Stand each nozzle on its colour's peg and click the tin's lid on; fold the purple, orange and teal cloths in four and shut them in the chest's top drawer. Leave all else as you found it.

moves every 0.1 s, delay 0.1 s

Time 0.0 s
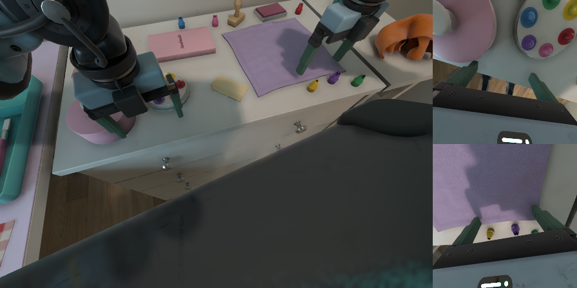C565 R567575342500600499591500542110e627507296 L467573295500600499591500542110e400523258 E475565

hold
E490494
E464480
E431460
E403444
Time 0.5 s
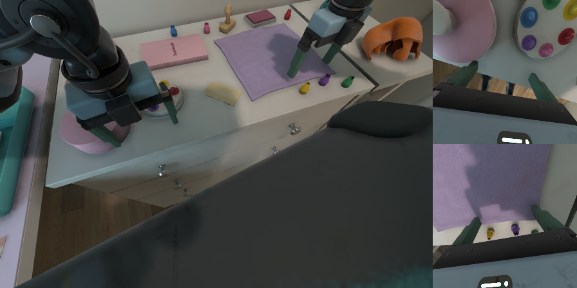C561 R554576348500600499585500553110e619508310 L460574289500600499585500553110e398524245 E468561

E390437
E398441
E425457
hold
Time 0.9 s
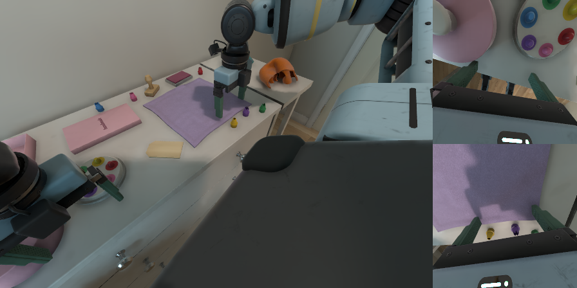C547 R502580356501600499555500584110e577512349 L441578264500600499555500583110e404528197 E444547

hold
hold
hold
hold
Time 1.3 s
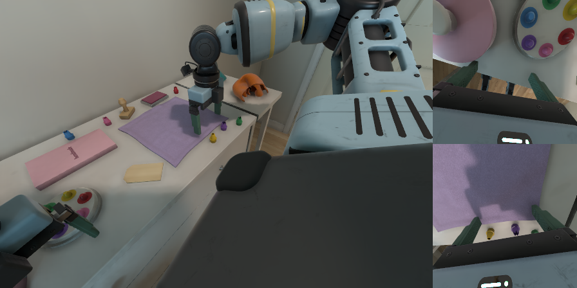C545 R494581356501600499549500587110e569512353 L440579260500600499550500587110e406528191 E440545

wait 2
E506500
E523501
E550503
E580504
E609506
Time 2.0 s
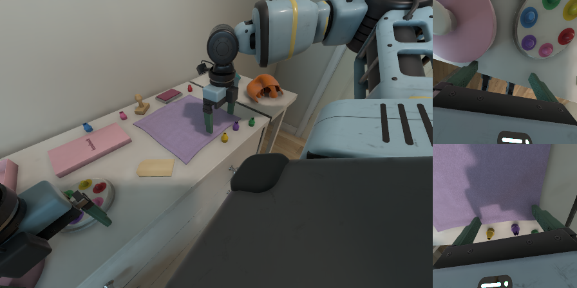C545 R515581355501600499563500577110e589512340 L445578270500600499564500577110e400528208 E450546

E633507
E651508
E662508
E664509
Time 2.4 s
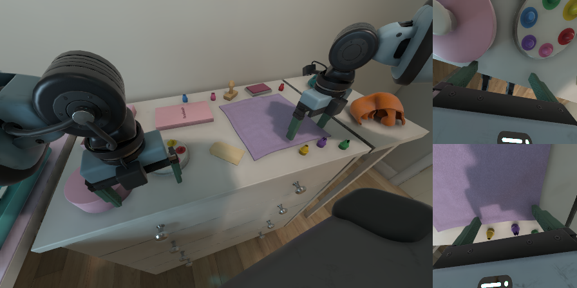C547 R583580325500600499596500527110e635512270 L477578295500600499596500526110e405528271 E485547

E658508
E644508
E623506
E596505
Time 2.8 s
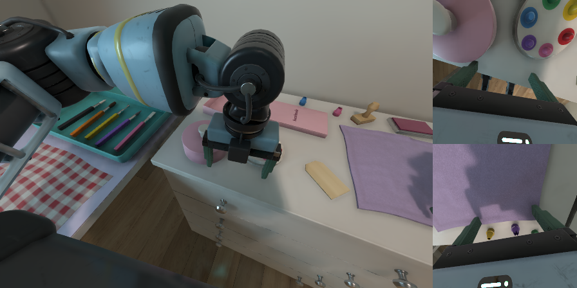C549 R623580257499600499593500463110e630511182 L520577298499600500593500463110e447527321 E522549

E565503
hold
hold
hold
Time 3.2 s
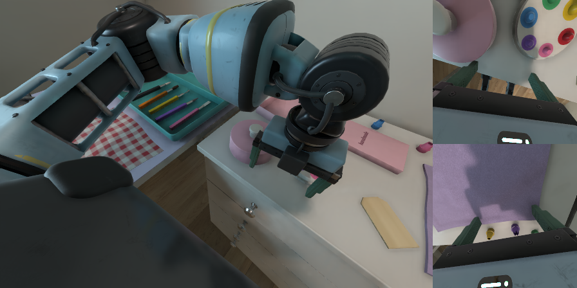C550 R625580230499600499583500444110e616511155 L533577292499600500582500443110e468527331 E535550

hold
hold
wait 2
R499497500500500500460 L499490499
R499494500500500500460 L499479499
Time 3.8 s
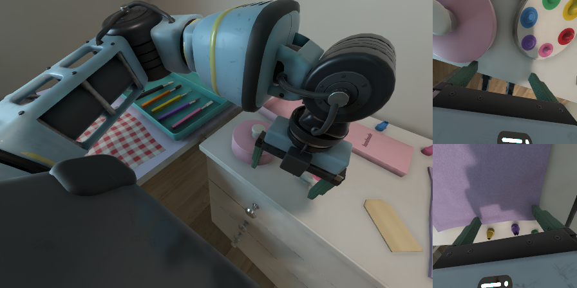C550 R625579229499600499582500443108e616511155 L533575292499600500582500443110e468526331 E535550

R498490500500500500460 L498469499
R498488500500500500460 L496463499500500500460
R497487500500500499466 L492464503500499500460
R496489499 L487471508500499500460
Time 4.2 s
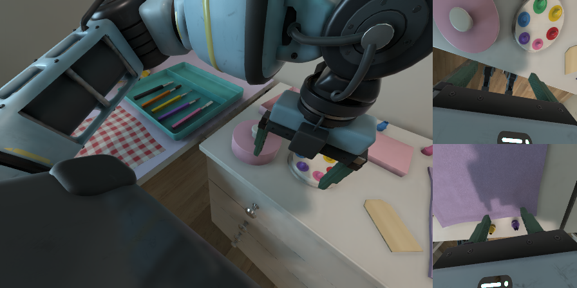C550 R624574230500600499582500443050e615509154 L532561292500600500582500443096e466519330 E535550

R495491499 L480482517500500500464e476491505
R494493499 L473490523
R492495499 L470495527
R490497499 L469496528
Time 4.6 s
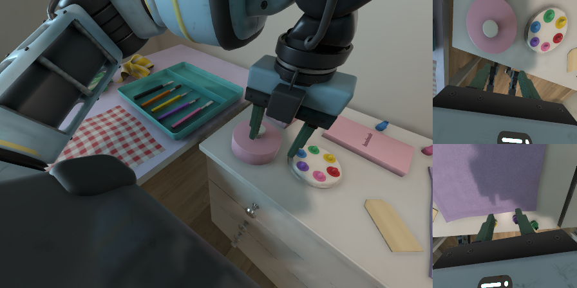C550 R621571229500600499582500443045e614508153 L521555301500600500582500443060e454518333 E535550

R488499498 L469497528
R487500498 L468497528
R487501498 L468496529e461503502
R487501498 L468496529e459496498
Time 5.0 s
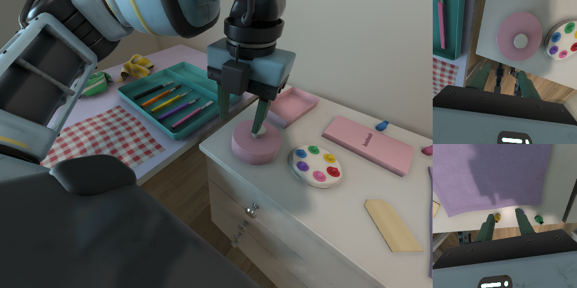C550 R616571228500600499582500443045e613508152 L507554313500600499582500443060e437521335 E535550

R487502497 L468496528e460496496
R487502497 L469497528e464499495
R489501498 L472497526e469505496
R490501499 L476497522e476505496
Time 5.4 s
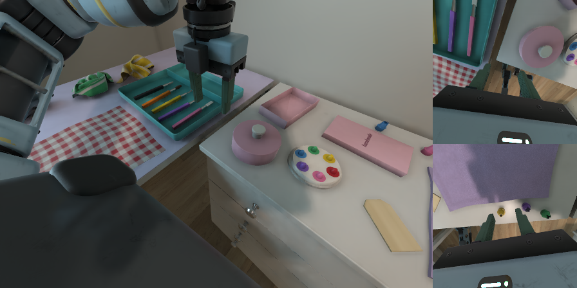C550 R611572227500600499582500443045e613508151 L494552324500600499582499443060e422521333 E535550

R492500499 L482498516e484504497
R495500499 L487498511
R498500500 L494499506
hold
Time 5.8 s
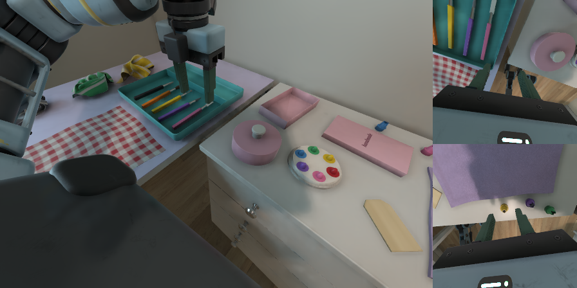C550 R608572227500600499582500443045e613508151 L488552330500600499582499443060e416522332 E535550

L500500500
hold
L500500500501500500500 E498501
E483502
